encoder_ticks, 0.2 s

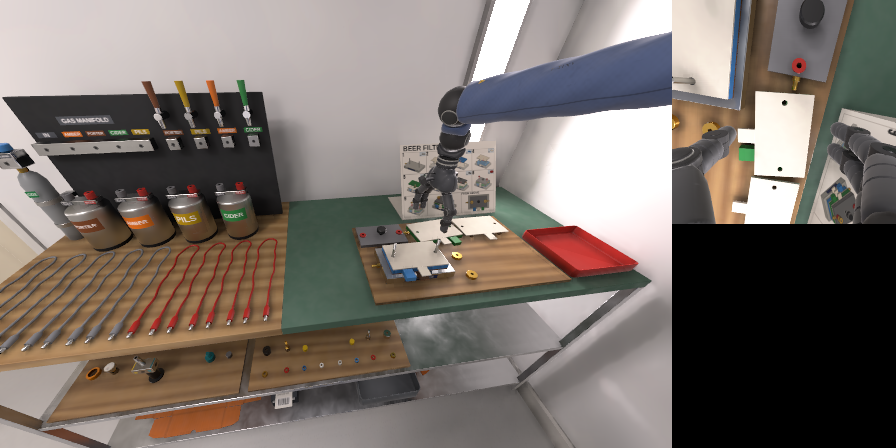R joints 119 16 -123 84 -68 30 121, 872 -58 100, 0 1 -100, 82 57 0, 123, tips 0 -75 177, 15 71 179, -15 71 178. Torso joints 589. Base. Camera 140 27 540, 76 28 -59, 35 -94 0
3406,2225,646,3005,1274,2393,3429,123,0,-75,177,15,71,179,-15,71,178,589,0,0,2048

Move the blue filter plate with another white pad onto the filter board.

3440,2237,664,3035,1252,2410,3451,126,0,-75,177,15,73,178,-15,73,178,589,0,0,2048
